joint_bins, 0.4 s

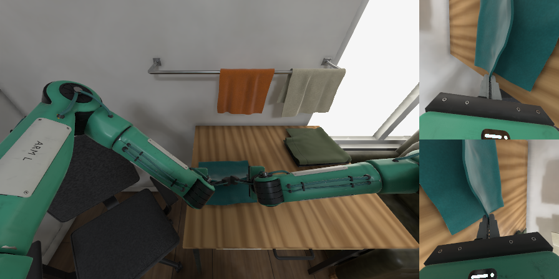R joints 79 45 -110 128 19 -76 10, 539 -166 886, 70 2 -71, 71 1 70, 3. L joints 98 12 -129 120 34 -76 39, 533 30 883, 70 0 -71, -71 0 -70, 3. Torso joints 652. Base. Head 0 41. Camera 140 -1 1450, 75 0 -66, 0 -100 0

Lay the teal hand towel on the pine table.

117 128 118 135 106 121 140 1 107 128 131 133 112 107 133 1 126 128 128 128 128 128
